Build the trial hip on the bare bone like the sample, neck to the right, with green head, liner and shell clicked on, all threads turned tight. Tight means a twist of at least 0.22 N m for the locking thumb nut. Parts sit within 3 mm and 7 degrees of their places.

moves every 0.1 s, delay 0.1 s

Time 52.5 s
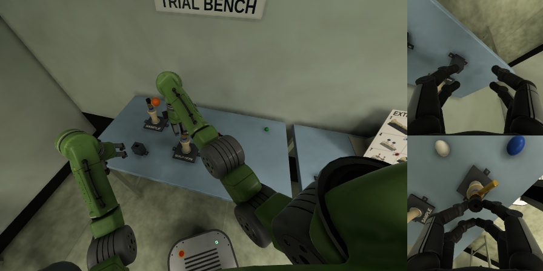C552 R475639365500600500532500405019t518484647i518519647m482506642r482495642e518593302 L406645332482591538410500457059t518538647i518463647m482462647r482538646e446630250 E485552

R502500508500556500500e498499507
R504500507500556500500e499499507
R506500507501556501500e501500505
R507500506501557501500e502502504
R508500504500556500500t501522490i499466483e503501504
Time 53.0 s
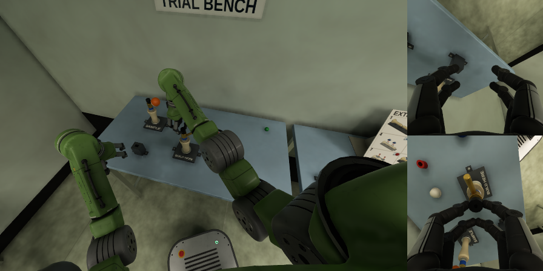C552 R476639370500600501437500422019t518484647i518519647m482506642r482495642e518590305 L406645332482591538410500457059t518538647i518463647m482462647r482538646e446630250 E485552

R509500502500556500500e503501503
R510500501500556500500e505501500
R510500499500556501500e505502499
R510500496500556501500e505503498
R510500495500557500500e505503496
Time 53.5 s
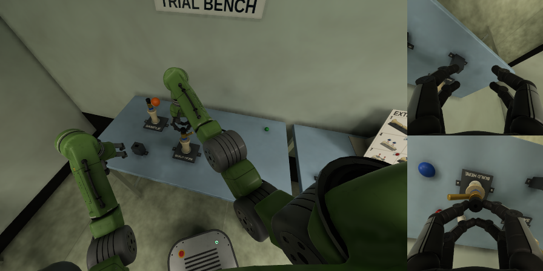C552 R481639371499600500401499512019t518484647i518519647m482506642r482495642e520591306 L406645332482591538410500457059t518538647i518463647m482462647r482538646e446630250 E485552

R509500494500556500500e504503495
R507500492500554500500e504503495
R505500492500546500500e503503495
R503500493500536500500
R502500496500520500500
